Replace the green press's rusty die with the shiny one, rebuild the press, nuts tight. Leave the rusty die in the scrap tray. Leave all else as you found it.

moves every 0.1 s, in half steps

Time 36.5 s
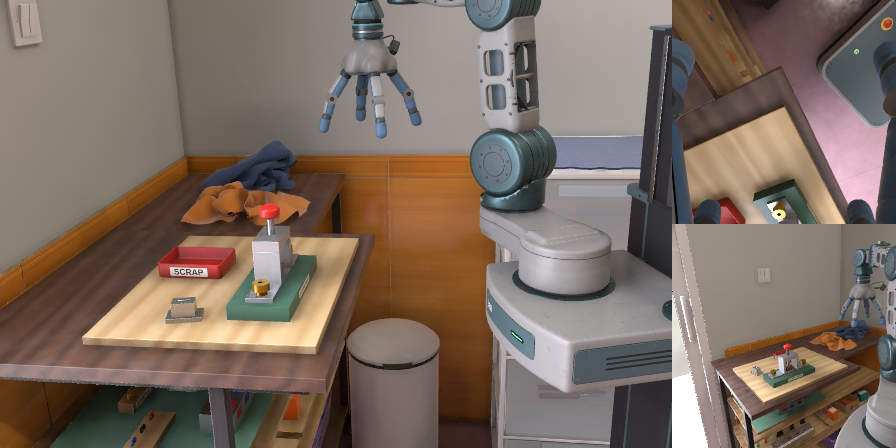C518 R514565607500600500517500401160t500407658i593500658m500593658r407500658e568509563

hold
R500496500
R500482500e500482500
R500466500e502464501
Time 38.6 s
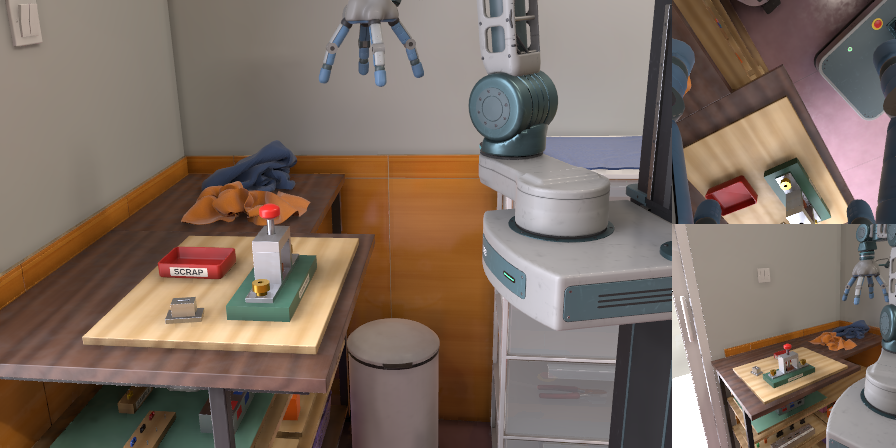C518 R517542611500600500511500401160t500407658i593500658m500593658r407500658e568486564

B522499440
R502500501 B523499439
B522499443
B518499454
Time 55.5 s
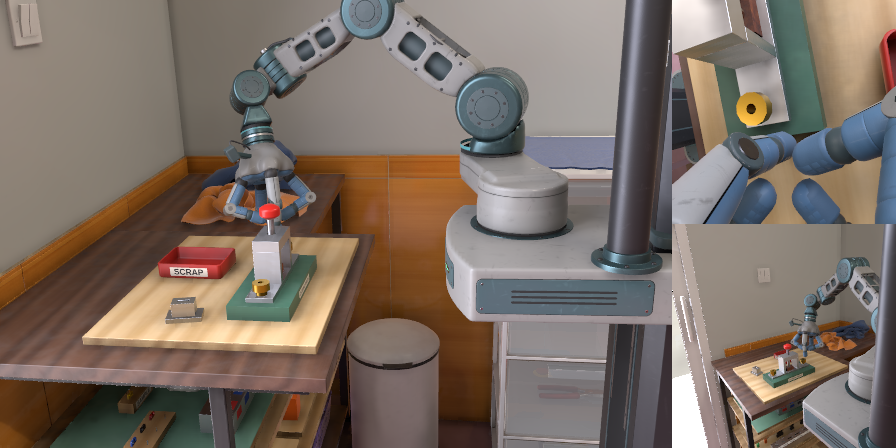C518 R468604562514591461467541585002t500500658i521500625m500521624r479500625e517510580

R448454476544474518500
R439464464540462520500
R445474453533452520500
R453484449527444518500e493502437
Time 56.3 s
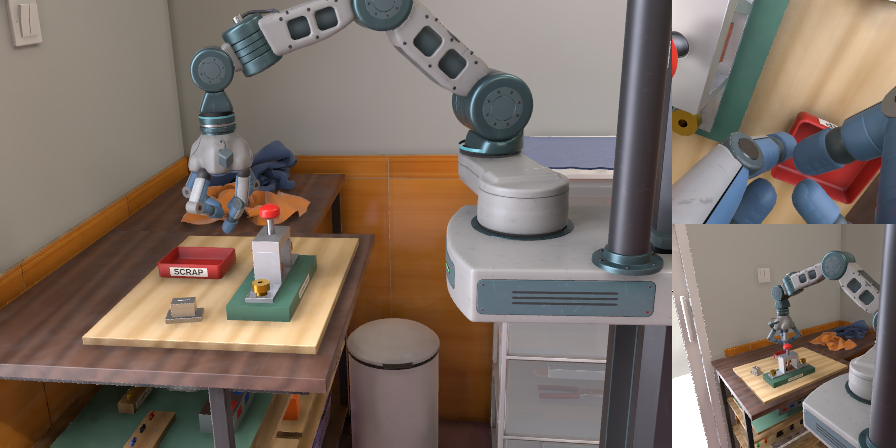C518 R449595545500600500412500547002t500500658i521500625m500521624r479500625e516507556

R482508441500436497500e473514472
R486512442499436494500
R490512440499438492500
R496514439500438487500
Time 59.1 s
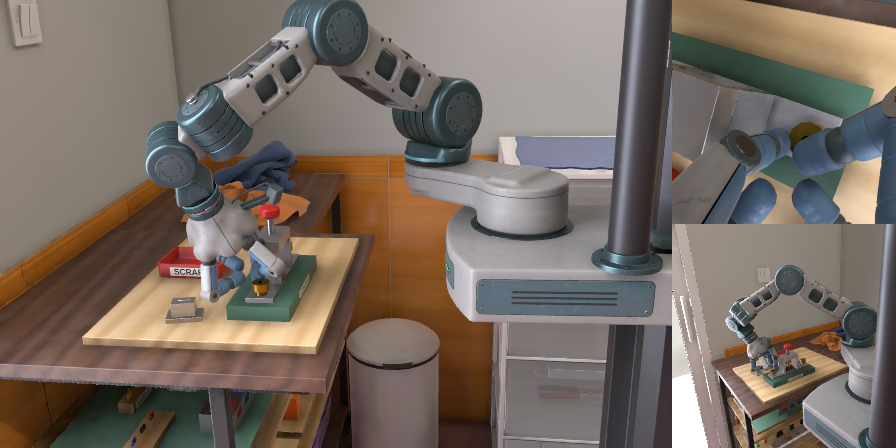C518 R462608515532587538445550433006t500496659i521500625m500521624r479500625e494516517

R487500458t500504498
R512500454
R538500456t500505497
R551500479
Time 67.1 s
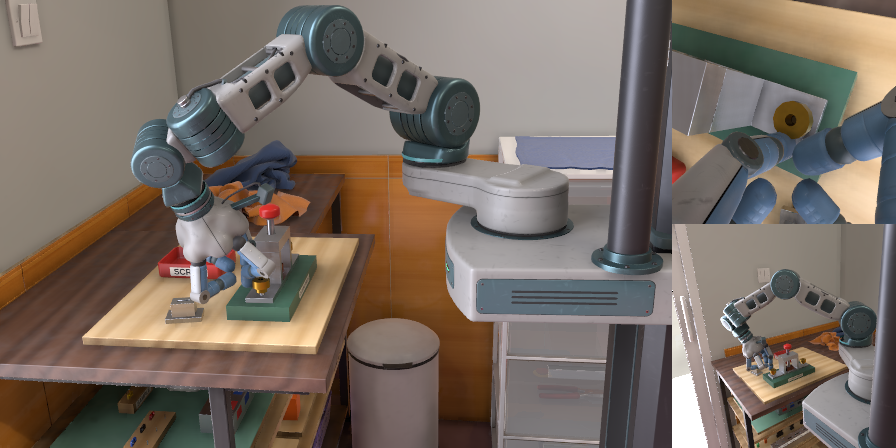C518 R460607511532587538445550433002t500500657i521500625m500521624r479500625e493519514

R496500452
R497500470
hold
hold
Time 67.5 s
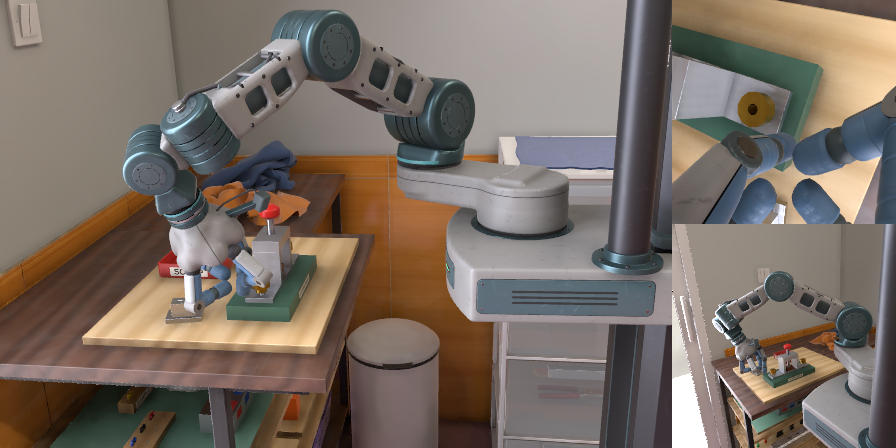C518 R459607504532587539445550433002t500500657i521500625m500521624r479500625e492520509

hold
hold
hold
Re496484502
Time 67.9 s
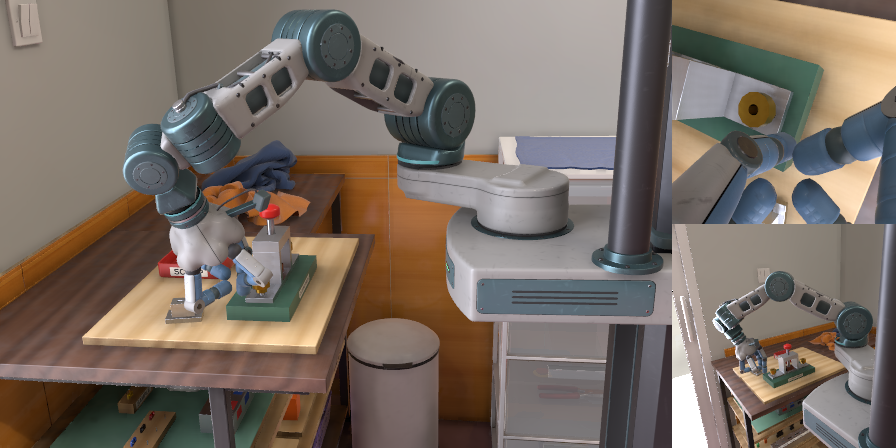C518 R459607504532587539445550433002t500500657i521500625m500521624r479500625e492520509

Re494472501
Re494472498
Re494474495
hold
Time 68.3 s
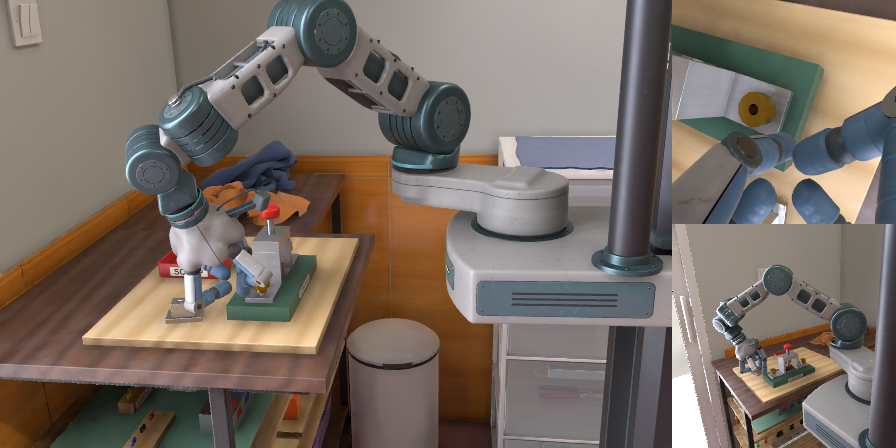C518 R459607505532587539445550433002t500500657i521500625m500521624r479500625e490514509

hold
hold
R500480503496502502500
R504462508491506508500
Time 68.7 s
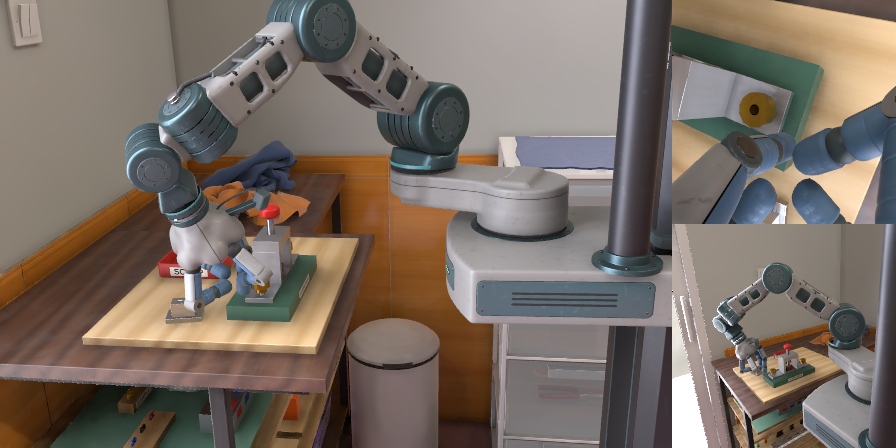C518 R459606504532587538444549433002t500500657i521500625m500521624r479500625e491513510

R513460520480514520500
R521468529470522530500
R527476531463524535500
R528484526465524536500
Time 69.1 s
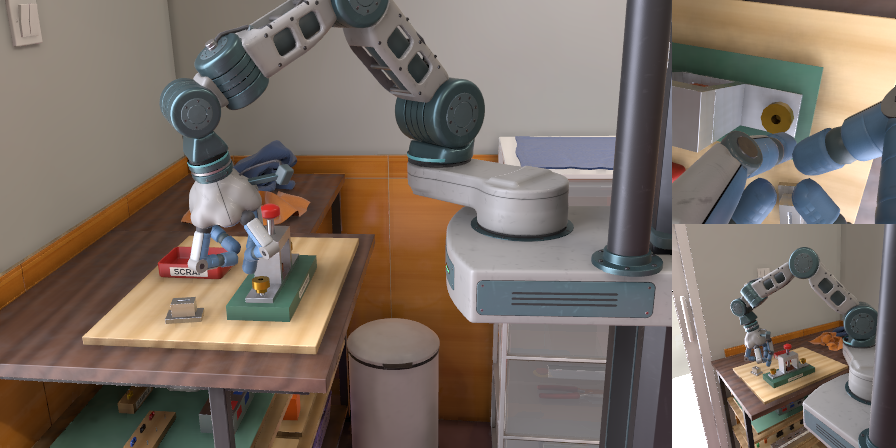C518 R462599509517597517428524435002t500500657i521500625m500521624r479500625e506502530

R523496520471522531500
R517506518477516523500
R508508509488508513500
hold
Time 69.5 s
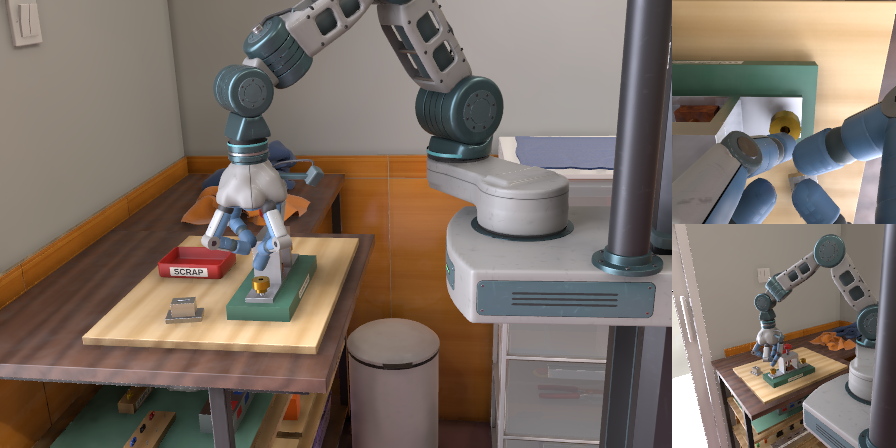C518 R466600512500600501419500442002t500500657i521500625m500521624r479500625e519496542

hold
hold
hold
Rt500486505i507500511m500506511r493500511
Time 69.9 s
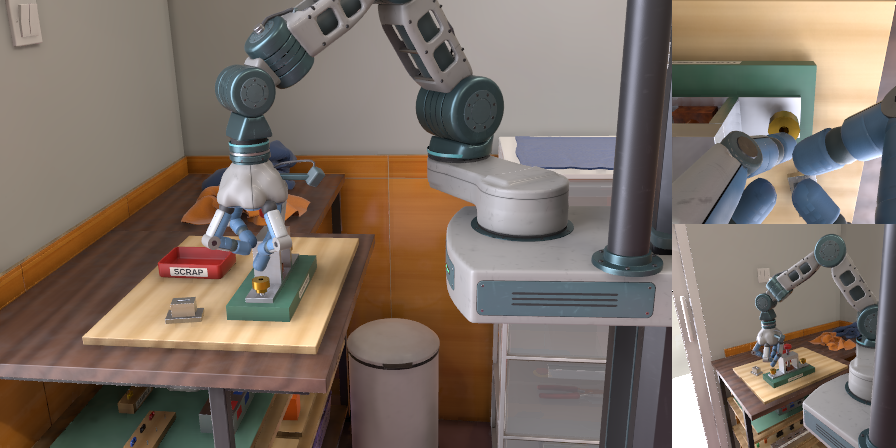C518 R466600512500600500419500442002t500500657i521500625m500521624r479500625e519496542

Rt500458510i528500529m500528529r472500529
Rt500429506i556500533m500555533r444500533
Rt500426497i564500522m500565522r435500522
Rt500450492i548500507m500548507r452500507
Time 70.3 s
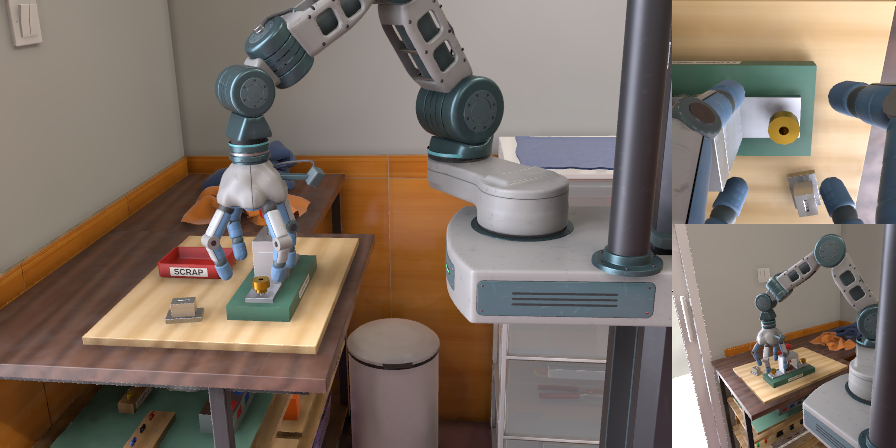C518 R466600512500600500419500442115t500434666i567500660m500567659r433500659e519496542

Rt500473491i526500498m500526498r474500498
hold
Rt500495498m500504499
Rt500505500i495500500m500495500r505500500
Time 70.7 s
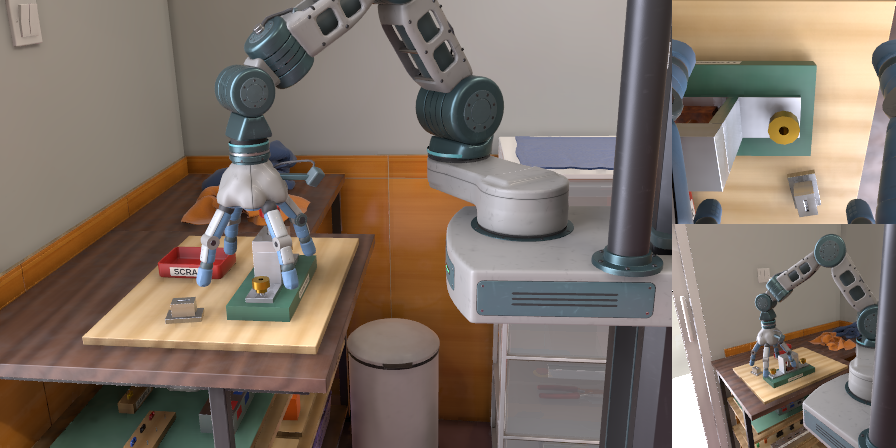C518 R466600512500600500419500442160t500407657i593500658m500593657r407500658e519496542

R500504500t500512500i489500500m500488500r511500500
R500508500i489500500r511500500
R502508501t500510499i490500499m500489499r510500499
R502508501t500511499i490500499m500489499r510500499
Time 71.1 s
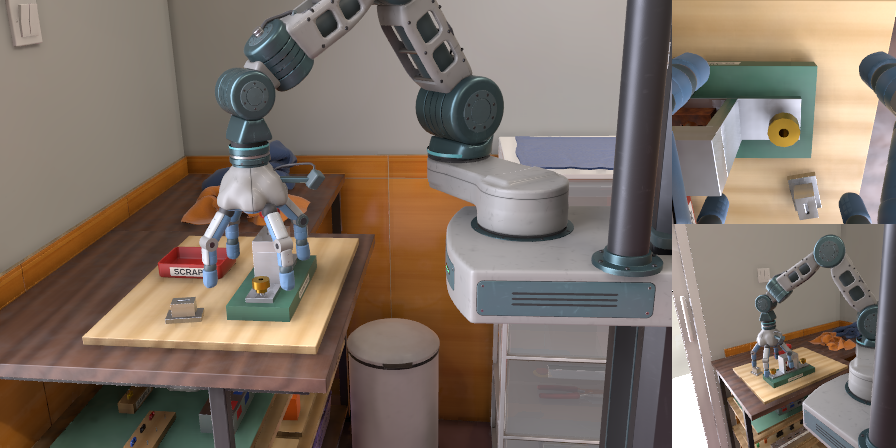C518 R466601512500600500419500442142t500420658i581500658m500580658r419500658e519497541

R500510500t500512500i490500500m500489500r511500500
R500510500t500513500i489500500m500488500r512500500
R500510500t500513500i488500500m500487500r512500500
R500508500t500512500i489500500m500488500r511500500
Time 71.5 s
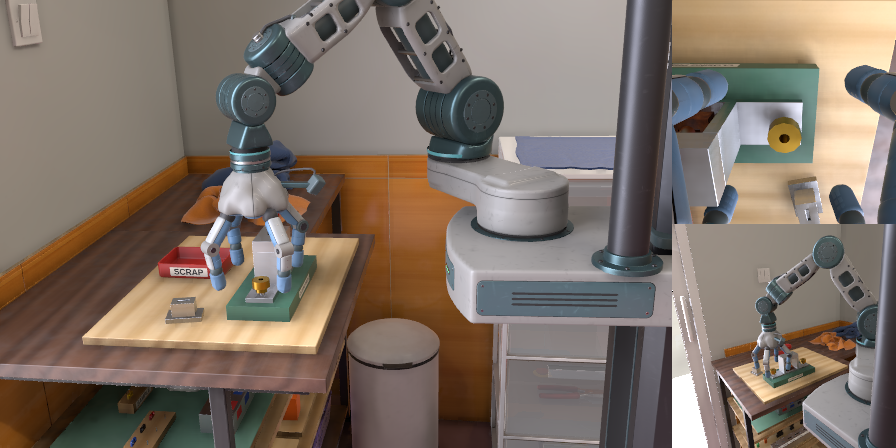C518 R466603512500600500419500442112t500436657i568500658m500567657r432500658e518497541

R500508500t500512500i489500500m500488500r511500500
R500510500t500512500i488500500m500488500r512500500
R500510500t500512500i488500500m500488500r512500500
R500508500t500512500i488500500m500488500r512500500
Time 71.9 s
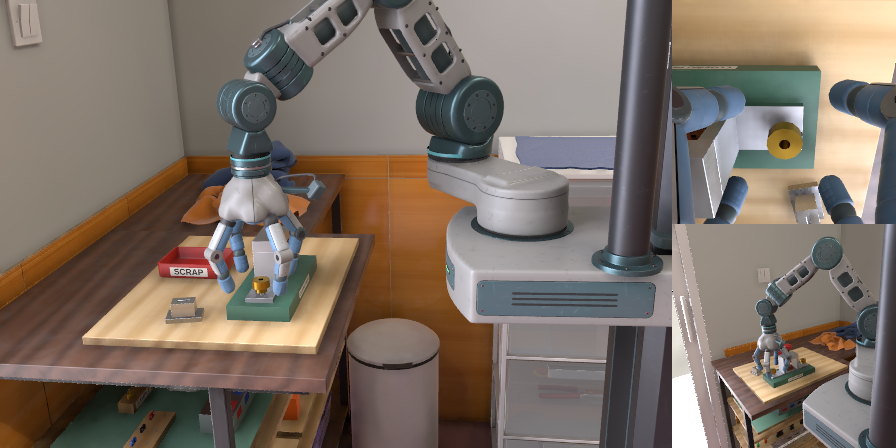C518 R466605512500600500419500442083t500451657i555500658m500553657r446500658e517498540

R500508500t500512500i488500500m500488500r512500500
R500510500t500512500i488500500m500488500r512500500
R500510500t500512500i487500500m500488500r513500500
R500508500t500512500i487500500m500488500r513500500
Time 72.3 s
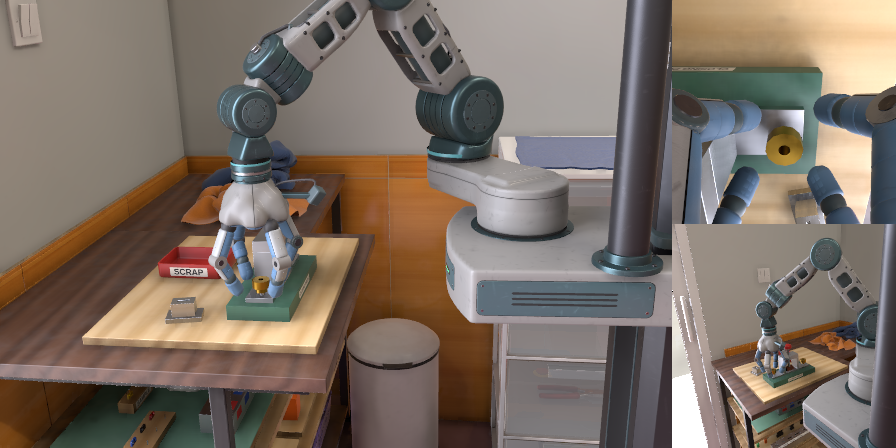C518 R466607512500600500419500442054t500466657i541500658m500539658r460500658e516499540

Rt500505500i487500500m500488500r513500500
Rt500504500i494500500m500495500r506500500
Rt500505500i490500500m500490500r510500500
Ri492500500m500495500r506500500
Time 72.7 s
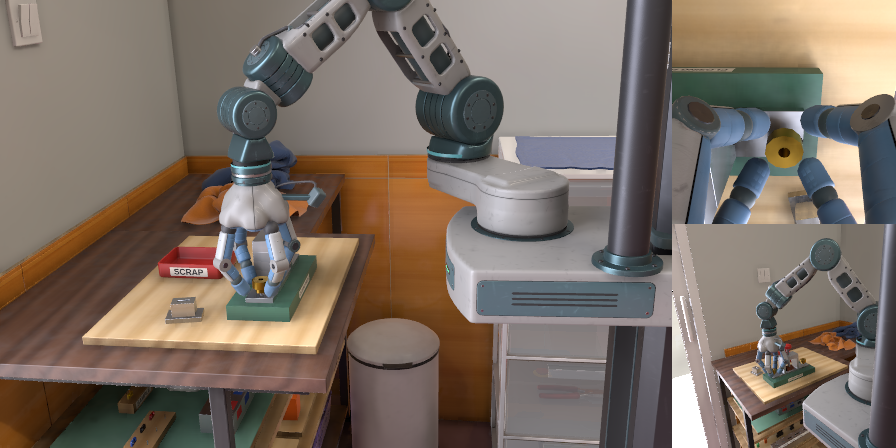C518 R466608512500600500419500442036t500473657i530500658m500528658r471500658e516499540

Rt500505500m500495500r506500500
Rt500505500i494500500m500494500r506500500
Rt500504498i494500497m500494497r507500497
Rt500509496i486500493m500486494r515500493
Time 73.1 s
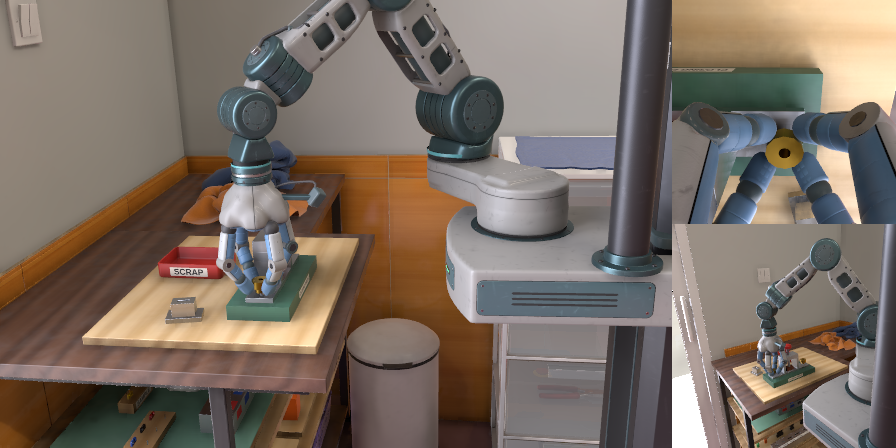C518 R466608512500600500419500442024t500479657i522500658m500522658r479500658e516499540

Rt500512494i481500490m500481490r519500490
Ri481500491m500481491
R500500500i481500491r518500491
Rt500512494i481500490m500481490
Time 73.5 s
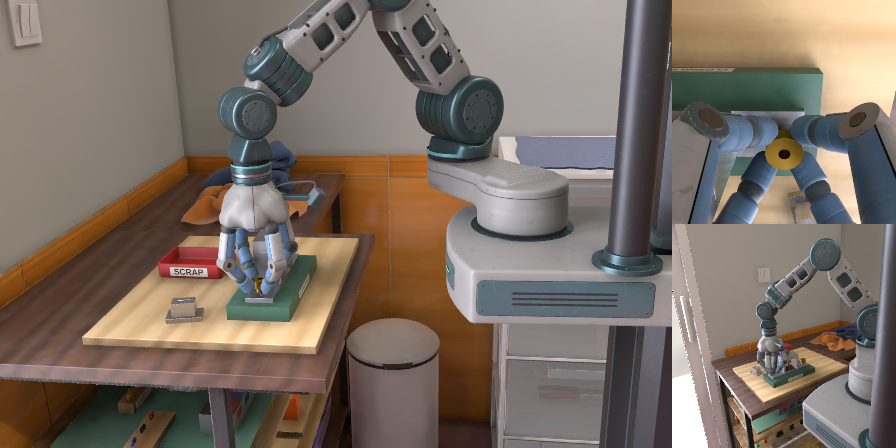C518 R466608512500600500419500442021t500480656i520500657m500520657r480500657e516499540

Rr519500490
R500498500i480500490m500480490
R498482499i480500489m500480489
R492464497
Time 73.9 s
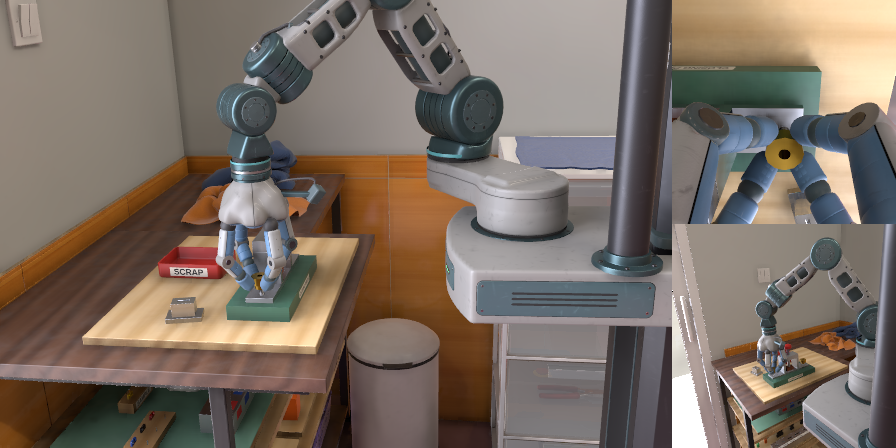C518 R465605512500600500419500442021t500480656i520500657m500520657r480500657e516498540

R466464489
R435474483
R415490496e448530489
R410504517
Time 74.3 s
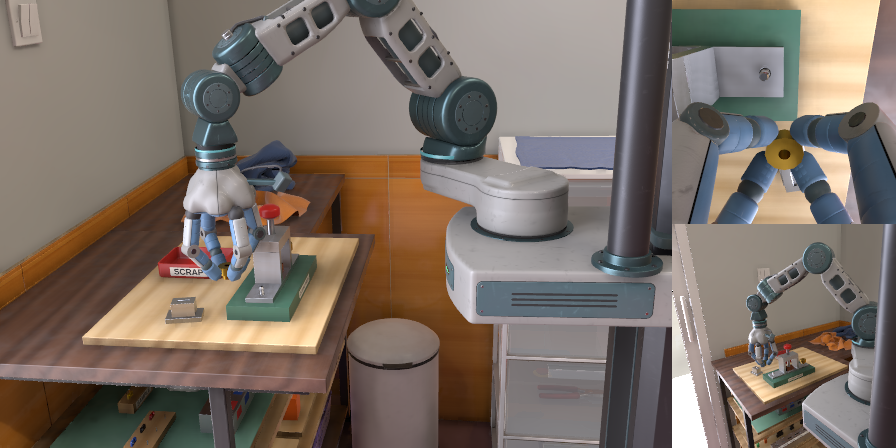C518 R451601511500600500419501442021t500480656i520500657m500520657r480500657e510501538

R414516538
R421526548
R437534560
R452540567
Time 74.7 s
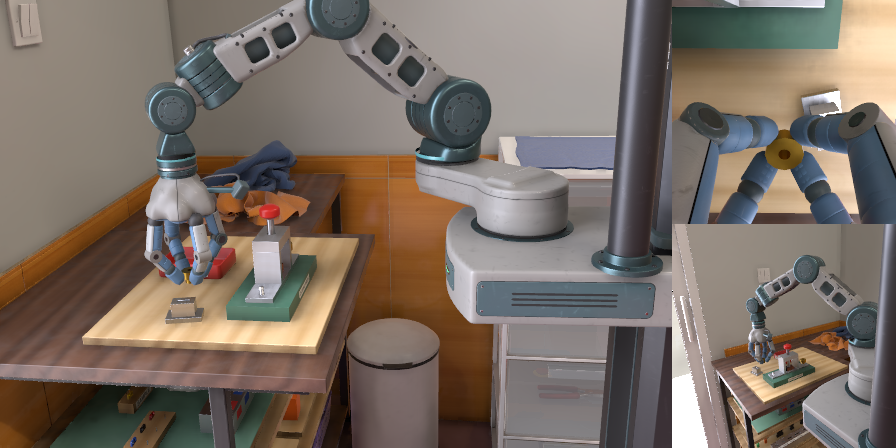C518 R436607522501600500419501442021t500480656i520500657m500520657r480500657e498508540

R474544558
R492544544
R501538526
R503530510
